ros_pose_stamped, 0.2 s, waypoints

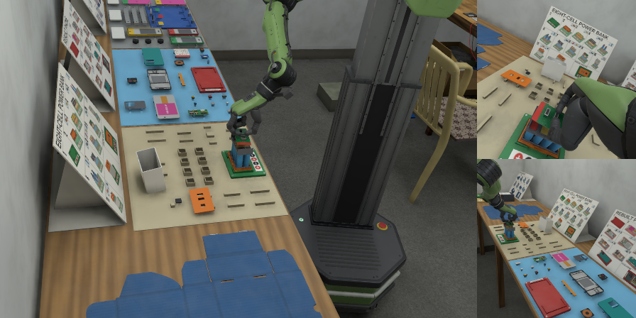R 298 -516 107, 19 -1 -98, 21 -98 5, 4, tips 18 33 107, 18 58 108, 6 45 63, -11 43 56. Base. Camera 1535 -596 922, -81 5 -59, -1 99 10
pose: {position: {x: 0.2981, y: -0.5164, z: 0.1075}, orientation: {x: 0.990, y: 0.109, z: 0.092, w: 0.013}}
gripper: {position: 0.0035}
thumb: {thumb_x: 0.0183, thumb_y: 0.0330, thumb_z: 0.1067}
index: {index_x: 0.0182, index_y: 0.0585, index_z: 0.1083}
middle: {middle_x: 0.0061, middle_y: 0.0445, middle_z: 0.0630}
ring: {ring_x: -0.0107, ring_y: 0.0431, ring_z: 0.0556}
base: {forward: 0.0000, left: 0.0000, turn_left: 0.000}

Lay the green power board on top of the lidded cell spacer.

pose: {position: {x: 0.2980, y: -0.5146, z: 0.1003}, orientation: {x: 0.984, y: 0.147, z: 0.096, w: 0.000}}
gripper: {position: 0.0000}
thumb: {thumb_x: 0.0191, thumb_y: 0.0401, thumb_z: 0.1035}
index: {index_x: 0.0201, index_y: 0.0517, index_z: 0.1047}
middle: {middle_x: 0.0061, middle_y: 0.0446, middle_z: 0.0629}
ring: {ring_x: -0.0108, ring_y: 0.0431, ring_z: 0.0555}
